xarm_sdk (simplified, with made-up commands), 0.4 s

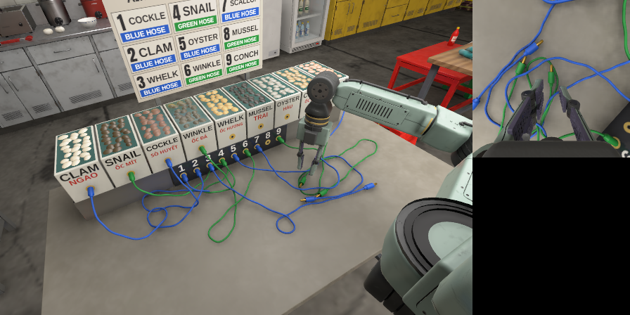R 624 -162 59, -8 12 -99, 84 54 0, 28. Base. Camera 213 267 608, 68 -31 -67, -47 -88 -6
arm.set_servo_cartesian([623.8, -162.5, 59.5, -180.0, -8.5, 122.7])
arm.set_gripper_position(199)
base.move(0.0, 0.0, 0.0)

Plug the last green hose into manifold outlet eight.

arm.set_servo_cartesian([621.6, -159.2, 27.4, -180.0, -2.2, 122.3])
arm.set_gripper_position(125)
base.move(-0.1, 0.0, 0.0)
